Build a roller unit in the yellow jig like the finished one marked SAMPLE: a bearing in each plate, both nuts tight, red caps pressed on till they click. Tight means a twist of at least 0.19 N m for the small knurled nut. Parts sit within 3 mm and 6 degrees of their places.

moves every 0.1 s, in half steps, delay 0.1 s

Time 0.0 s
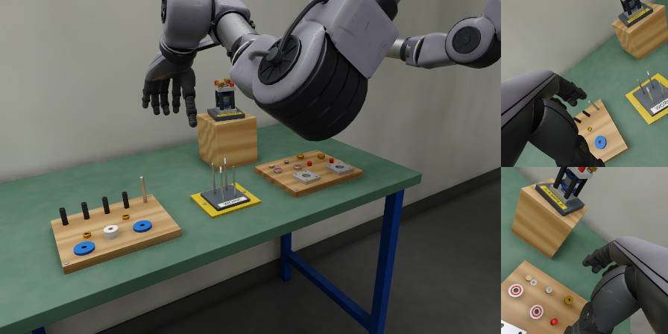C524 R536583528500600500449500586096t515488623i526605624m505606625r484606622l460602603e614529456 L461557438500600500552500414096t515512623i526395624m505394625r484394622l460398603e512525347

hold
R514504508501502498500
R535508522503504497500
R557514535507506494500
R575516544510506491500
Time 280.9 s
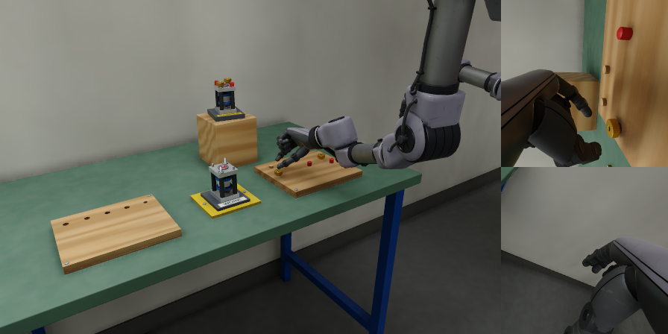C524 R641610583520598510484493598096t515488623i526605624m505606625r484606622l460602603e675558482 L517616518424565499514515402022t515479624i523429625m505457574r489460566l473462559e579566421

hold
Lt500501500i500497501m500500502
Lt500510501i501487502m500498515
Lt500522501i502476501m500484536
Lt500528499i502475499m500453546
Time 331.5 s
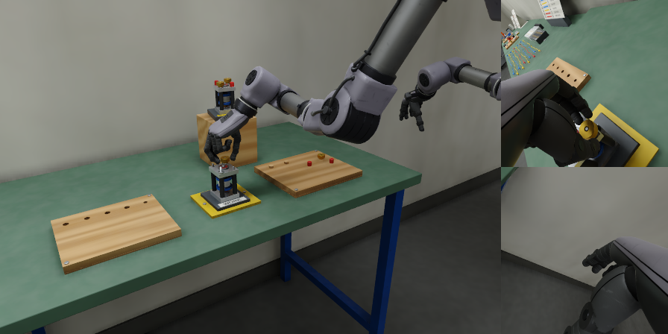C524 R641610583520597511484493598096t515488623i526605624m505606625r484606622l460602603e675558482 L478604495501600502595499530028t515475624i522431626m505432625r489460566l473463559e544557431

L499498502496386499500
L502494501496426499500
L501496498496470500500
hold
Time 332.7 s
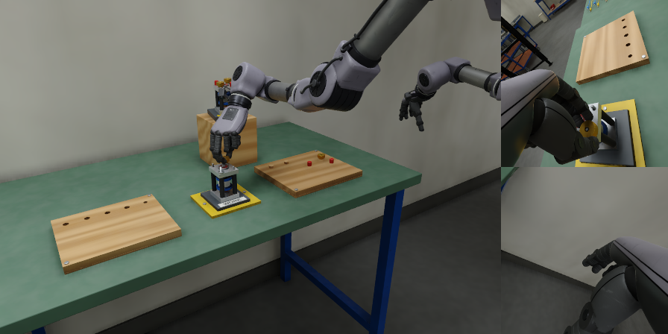C524 R641610583520597510484493598096t515488623i526605624m505606625r484606622l460602603e675558482 L478603495500600500554500584020t515471624i522436625m505437626r489460566l473463559e542549452

L500502500500546500500t503472489i499514495m500513493r500500497l500500497
L500502500500562500500t502476490i499512496m500512494
L500500500500576500500t502473489i499513496m500513494r500500497l500500497
L500500500500582500500t503470487i499515495m500515493r500500497l500500498
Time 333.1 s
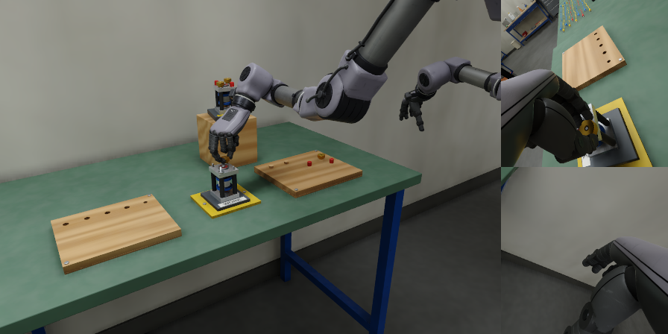C524 R641610583520598510484493598096t515488623i526605624m505606625r484606622l460602603e675558482 L478603495500600500579500562017t515469624i522437625m505437625r489460563l473463557e544554443

L500500500502580501500t504466484i499517494m500517492l500500498
L500500500502582501500t505462481i498519493m500519491r500500497l500500498
L500500500502580501500t505463481m500519490l500499498
L500500500500574500500r500499497l500499498
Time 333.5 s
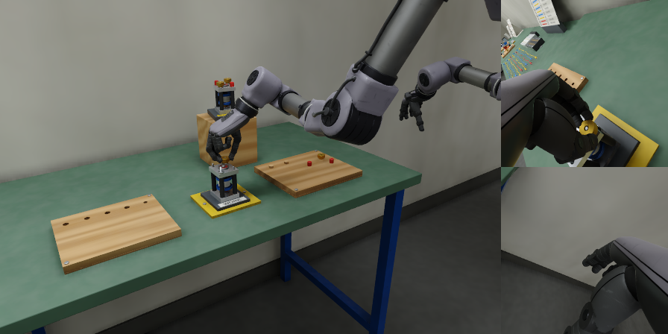C524 R641610583520598510484493598096t515488623i526605624m505606625r484606622l460602603e675558482 L478603495500600500600500505016t515468623i522437625m505438625r489460560l473463554e544558425

L500500500501570498500l500499498
L499500502501566498500
L499500502503566499500r500499499l500499499
L500500500503564499500
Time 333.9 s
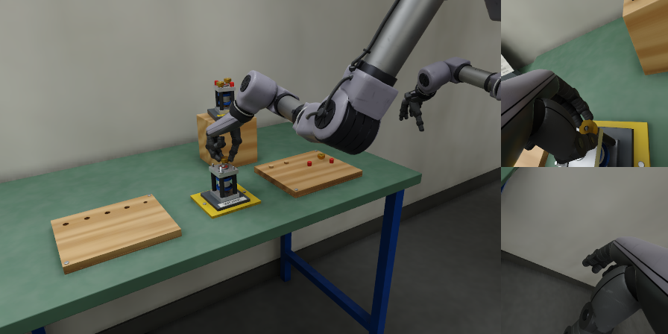C524 R641610582520598510484493598096t515488623i526605624m505606625r484606622l460602603e675558482 L478603495500600499589500454016t515468623i522437625m505438625r488459557l473461552e537556411

L500500500501564498500
L501500503500564500500
L501500503500566500500
L502500501501566498500
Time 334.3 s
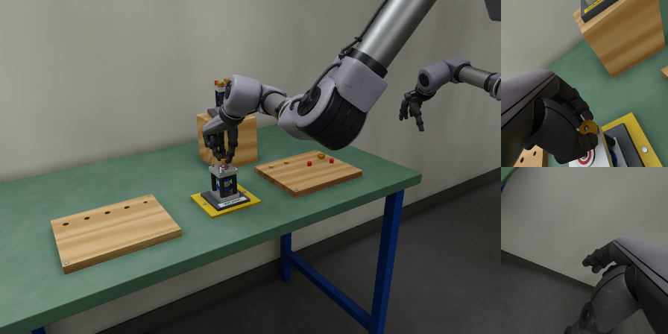C524 R641610582520598510484493598096t515488623i526605624m505606625r484606622l460602603e675558482 L478604495500600500557500418016t516468623i522437625m505438625r488458557l472461551e528549402

L502500501501564498500
L502500501501566498500t503463481i498520492r500499499l500499499
L502500501501566498500
L502500501500566500500
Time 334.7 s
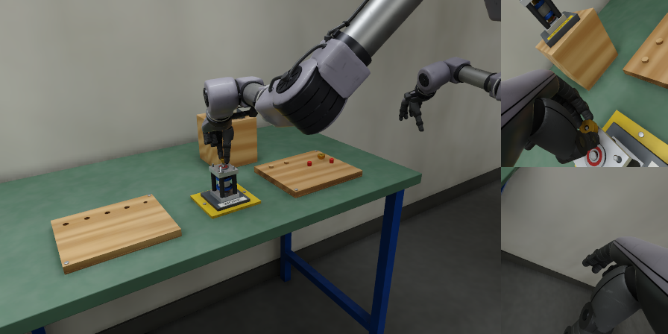C524 R640610582520598510484493598096t515488623i526605624m505606625r484606622l460602603e675558482 L478604495500600500512500401016t518468623i522437625m505438624r488458556l472460551e519541401

L502500501500566500500t500464481m500517491
L504500500500566500500
L502500501500476500500
hold
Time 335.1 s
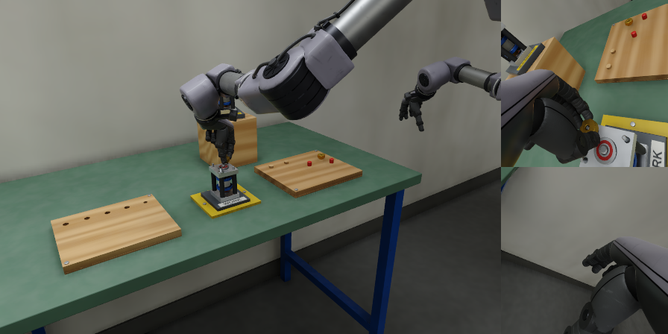C524 R641610583520597510484493598096t515488623i526605624m505606625r484606622l460602603e675558482 L478604495499600500465500407015t519468623i522436625m505439624r488457556l472460550e515538410

hold
hold
hold
L500500500500498500500t500481493i499510497m500510496
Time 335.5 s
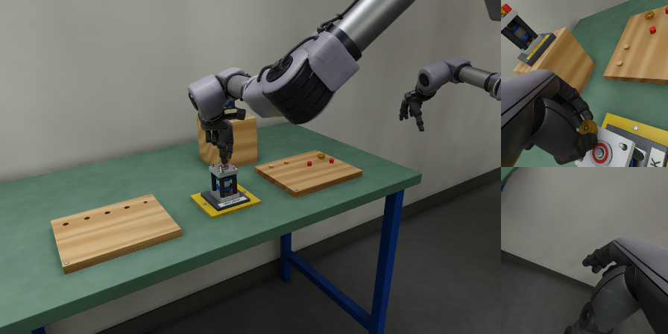C524 R641610583520597510484493598096t515488623i526605624m505606625r484606622l460602603e675558482 L478604495500600500487500401016t515468623i522436625m505437624r488457556l472460550e516539405

L500500500500494500500t501500500i500501500m500501500
L500500500500494500500t500501500i500499500m500499500
L500500500500494500500
L500500500500490500500t500499500i500499500m500499500
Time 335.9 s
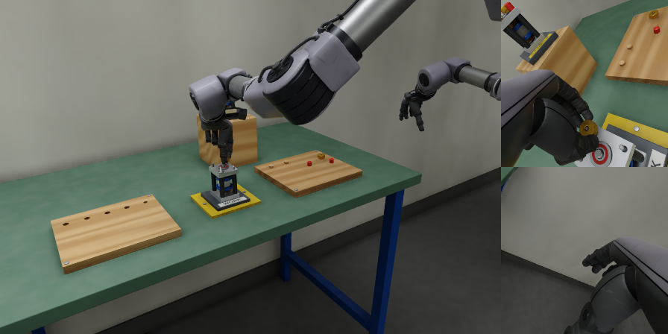C524 R641610583520597510484493598096t515488623i526605624m505606625r484606622l460602603e675558482 L478603495500600500490500401020t515471624i522435625m505436625r488457556l472460550e516539404

L500500500500486500500t500500499i500499500m500499500
L500500500499476502500t500502500i500496500m500496500
L500500500499466502500t500503499
L500500500500460500500i500498500m500498500
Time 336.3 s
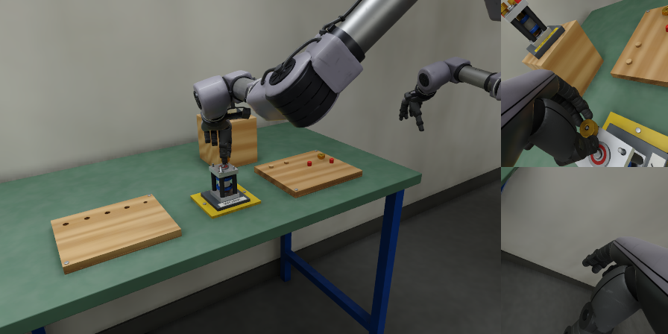C524 R641610583520598510484493598096t515488623i526605624m505606625r484606622l460602603e675558482 L478603495499600500502500400023t515471623i522433625m505434625r488457556l472460550e518540402

L501500503500460500500t500502500i500501500r500501503l500501503
L502502501502474501500t500501501i500501500r500503506l500501504
Lr500503507l500501504
L498500499r500501506l500501505
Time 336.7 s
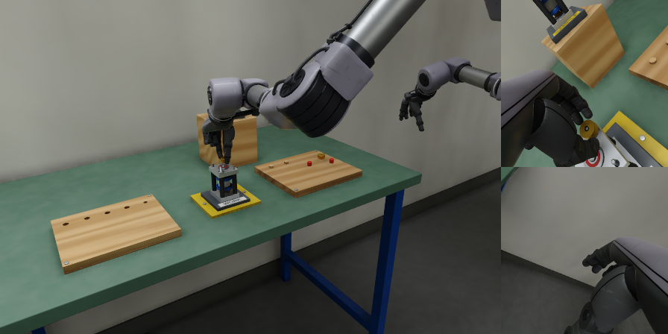C524 R641610583520597510484493598096t515488623i526605624m505606625r484606622l460602603e675558482 L478604495500600500527500404028t515474623i522432625m505432625r488459559l472461553e522543400

Lt500500501r500500504
Ll500501504
Lr500500502
Lt500498500i500503500m500503500
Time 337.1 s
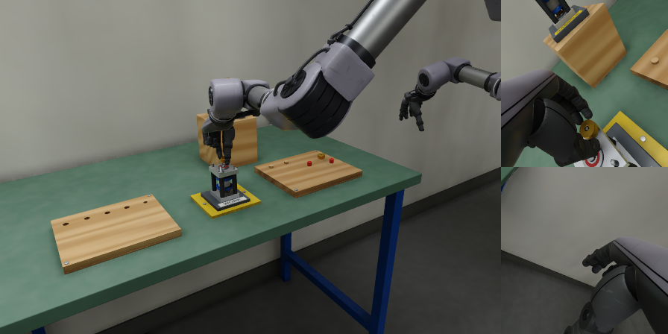C524 R641610583520597510484493598096t515488623i526605624m505606625r484606622l460602603e675558482 L478604495499600501528501404028t515475624i522432625m505432625r489460565l473462558e522543400

Lt500495500i500504500m500504500
Lt500495500i500504500m500504500
Lt500495500i500504500m500504500
Lt500501500i500499500m500504500
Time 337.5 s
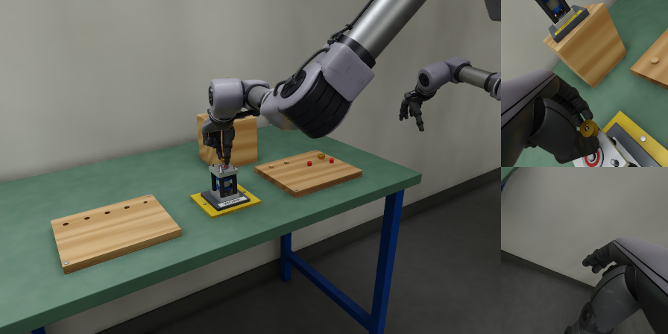C524 R641610583520597510484493598096t515488623i526605624m505606625r484606622l460602603e675558482 L478604495499600501528501404021t515471625i522435625m505435625r489460566l473462559e522543400

Lt501492498i500503499m500502499
Lt502476491i499512496m500509495r500500497l500500498
Lt503468487i499516495m500513494
L502500501500502500500r500500497l500500497
L502500501500506500500t504471488r500500497
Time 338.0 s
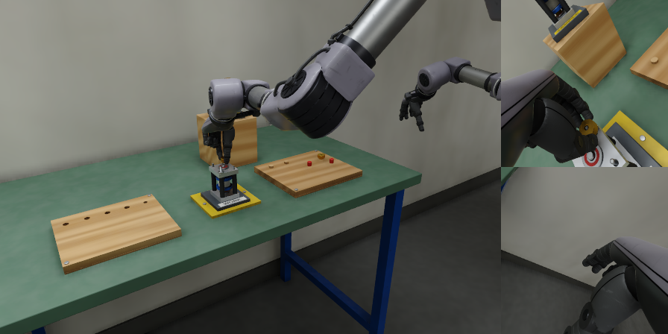C524 R641610583520597510484493598096t515488623i526605624m505606625r484606622l460602603e675558482 L478604495499600501528501404017t515468624i522436625m505437624r489460564l473462558e522543400

L502500501500510500500m500513494r500500497l500500498
L502500501500514500500t504468486i499517494m500515493r500500497l500500498
L502500501498520499500t504464483i498520493m500517492r500500497l500500498
L502500501498526499500t505461480i498522491m500518491l500499498
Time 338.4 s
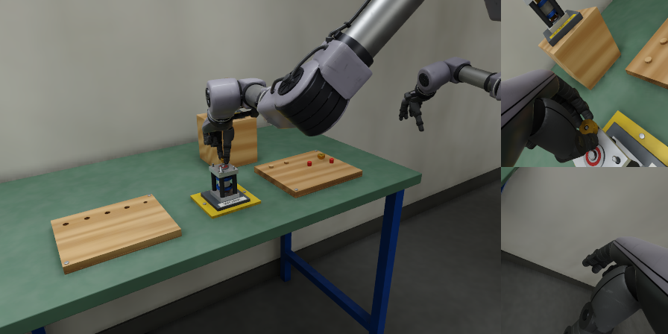C524 R641610583520598510484493598096t515488623i526605624m505606625r484606622l460602603e675558482 L478604495499600501519501402016t516468624i522436625m505438624r489460560l473462555e521542400

L502500501500528500500r500499498l500499498
L502500501500526500500r500499498l500499498
L504500501501520498500t502461480l500499498
L504500500501514498500
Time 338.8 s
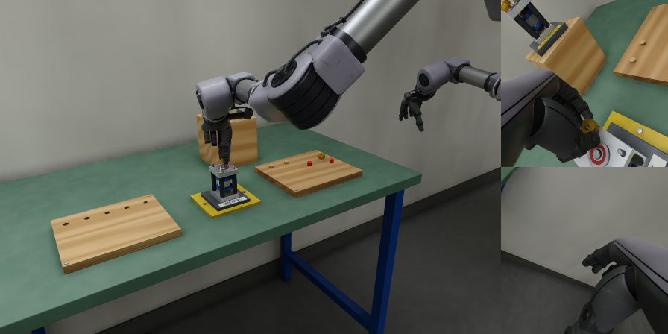C524 R640610583520597510484493598096t515488623i526605624m505606625r484606622l460602603e675558482 L478604495499600500501500400016t518468624i522436625m505439624r488459557l473461552e518540402

L504500500500510500500t501461480m500516492r500499499l500499499
L504500500500508500500
L504500500500508500500
L506500500498508499500
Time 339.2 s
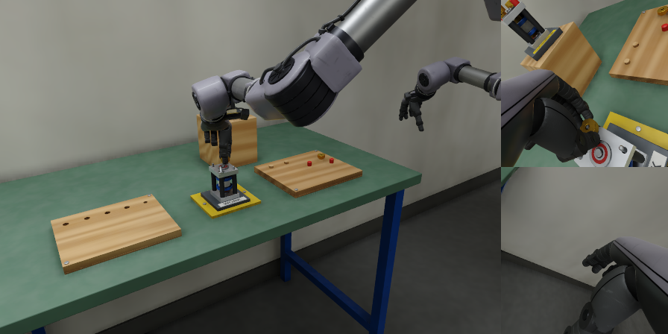C524 R640610583520598510484493598096t515488623i526605624m505606625r484606622l460602603e675558482 L478604495499600501495501400016t518468624i522436625m505439624r488458556l472460551e517539403

L506500500498508499500
L502502501500498500500t499462480r500499500
hold
L503500499
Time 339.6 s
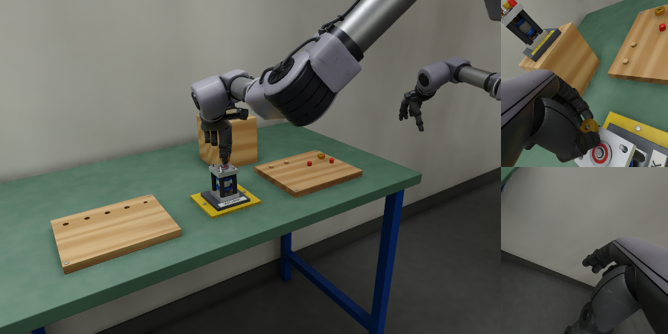C524 R641610583520597510484493598096t515488623i526605624m505606625r484606622l460602603e675558482 L478604495499600500494500400016t518468624i522436625m505439624r488457556l472460551e517539404

hold
hold
L502500501500498500500t498479492i499512496m500509496
L502500501500494500500t501500500i500501500m500501500
L502500501500494500500t500501500i500499500m500499500
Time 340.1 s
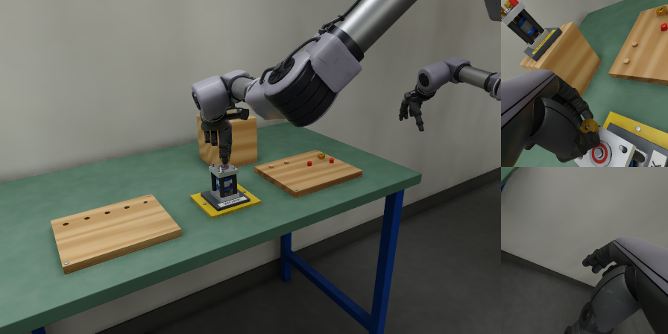C524 R641610583520597510484493598096t515488623i526605624m505606625r484606622l460602603e675558482 L478604495499600500495500400016t518468624i522435625m505439624r488457556l472460551e517539403

L503500499500496500500
Lt499499500i500499500m500499500
L501500498500498500500t499500500i500499500m500499500
L500498500t499504500i500495500m500496500
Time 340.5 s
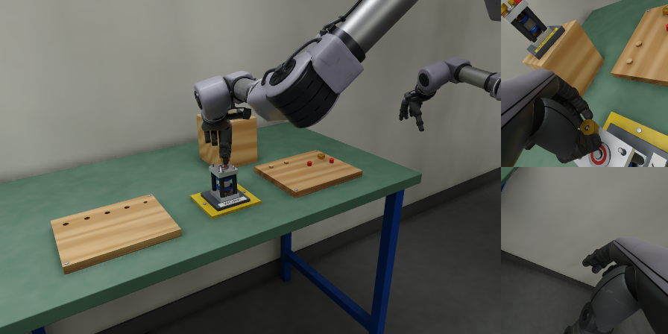C524 R641610583520597510484493598096t515488623i526605624m505606625r484606622l460602603e675558482 L478603495499600501499501400021t518471624i522434626m505436625r488457556l472460551e517539402

L500496500t498507500i501495500m500493500r500502504l500501504
L500496500t498506500m500493500r500503506l501502505
Lt498502500i500499500m500498500r500503507l501502506
Li500501500r500501506l500501504
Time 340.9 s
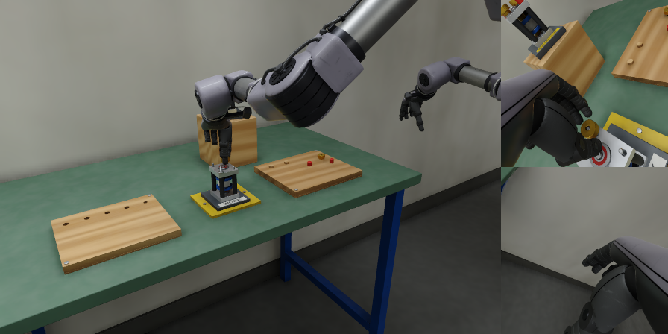C524 R641610583520597510484493598096t515488623i526605624m505606625r484606622l460602603e675558482 L478603495499600501499501400032t517476624i523429626m505430625r488459560l473461554e517539402

Ll500500503
L502498501t500502500i500499500m500498500l500500502
L514484509500502500500
L531472520500504500500
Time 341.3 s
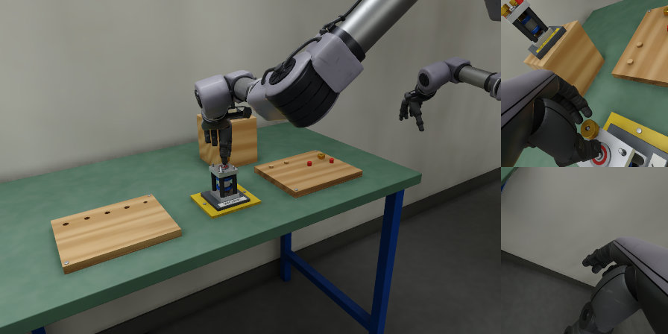C524 R641610583520597510484493598096t515488623i526605624m505606625r484606622l460602603e675558482 L478603495499600501499501400032t515477624i523429626m505430625r489460565l473462559e517539402

L555482540500510500500
L579500556500514500500
L592510563500516500500r500500501
L594514563500518500500
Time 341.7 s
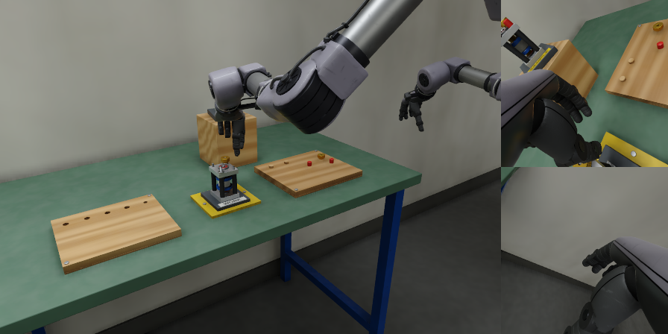C524 R641610583520597510484493598096t515488623i526605624m505606625r484606622l460602603e675558482 L489600503499600501493501400036t515478624i523428626m505428625r489460565l473462560e522545406

L592516563500520500500
L592518563499520497500
L592518563499518497500
L592520563500518500500
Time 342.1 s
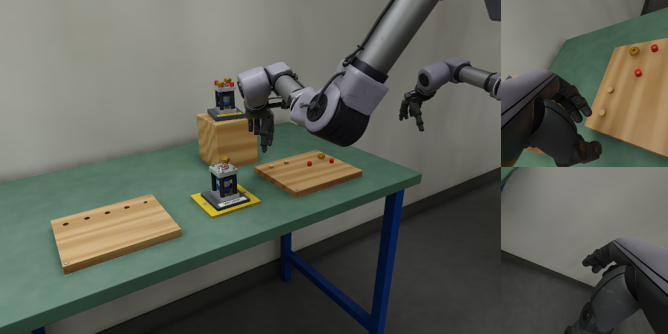C524 R641610583520597510484493598096t515488623i526605624m505606625r484606622l460602603e675558482 L509603516500600501479500402036t515478624i523428626m505428625r489460566l473462560e537556420

L590522562500518500500
L590522562500518500500
L592524563500518500500
L589526559500518500500
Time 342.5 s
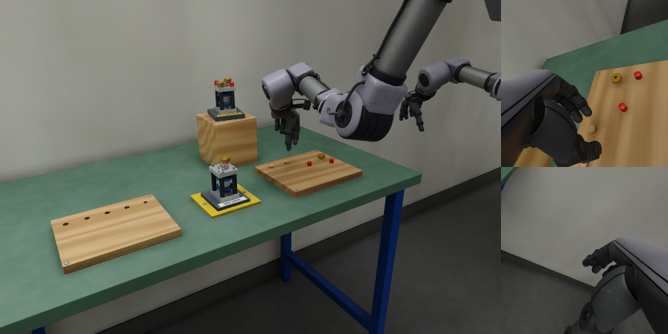C524 R641610583520597510484493598096t515488623i526605624m505606625r484606622l460602603e675558482 L529608530500600500466500406036t515478624i523428626m505428625r489460566l473462560e554560436

L591530560500518500500
L583530557500516500500
L566530546500510500500
L546528532500506500500
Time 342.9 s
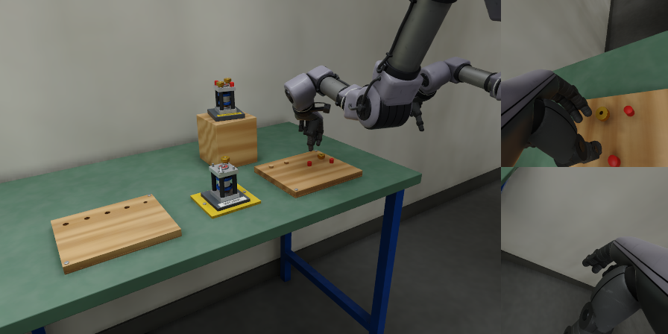C524 R641610583520597510484493598096t515488623i526605624m505606625r484606622l460602603e675558482 L548614543500600500454500411036t515478624i523428626m505428625r489460566l473462560e568558450

L524518516
hold
L500500500
hold
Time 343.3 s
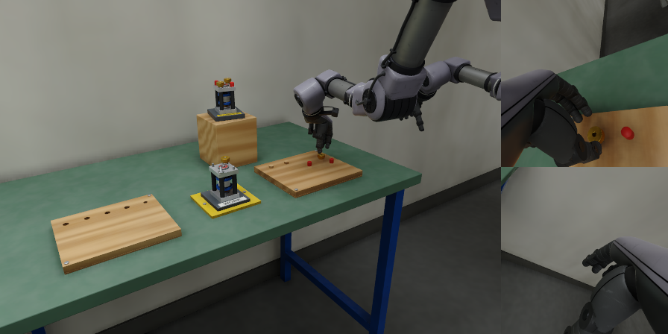C524 R641610583520597510484493598096t515488623i526605624m505606625r484606622l460602603e675558482 L555618548500600500451500413036t515478624i523428626m505428625r489460566l473462560e571556455

L500502500
L500514500500498500500
L499526502
L499530502
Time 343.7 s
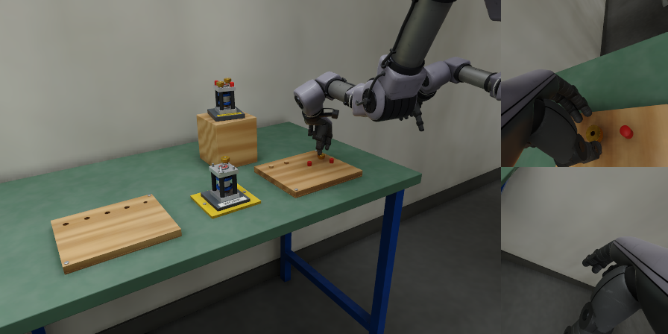C524 R641610583520597510484493598096t515488623i526605624m505606625r484606622l460602603e675558482 L554620548500600500452500412036t515478624i523428626m505428625r489460566l473462560e571556455

L498526499
L499516497
hold
hold
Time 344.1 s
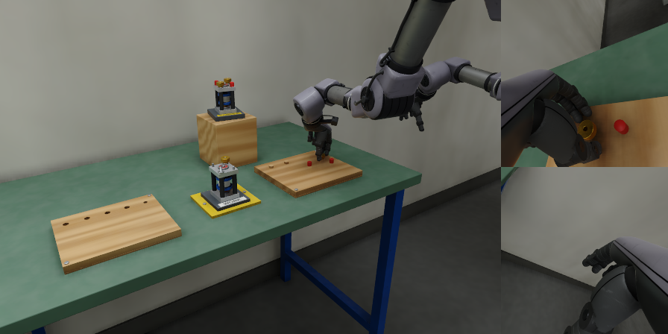C524 R641610583520597510484493598096t515488623i526605624m505606625r484606622l460602603e675558482 L554624548500600500452500412036t515478624i523428626m505428625r489460566l473462560e571555457

L500500500t500498500i500503500m500501500
Lt500495500i499506500m500504500
Lm500504500
Lt499495500i499506500m500504500
Lt499496500i499506500m500504500
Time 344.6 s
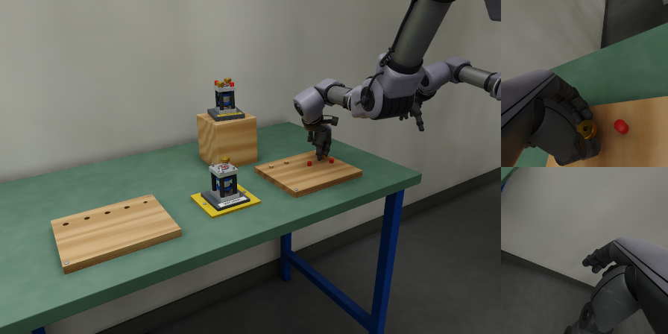C524 R641610583520597510484493598096t515488623i526605624m505606625r484606622l460602603e675558482 L554624548500600500452500412027t515474624i522433626m505432625r489460566l473462560e571555457

Lt500496500i499506500m500504500
Lt500498500i500502499m500504500
Lt500501500i500501499m500504500
Lm500502500
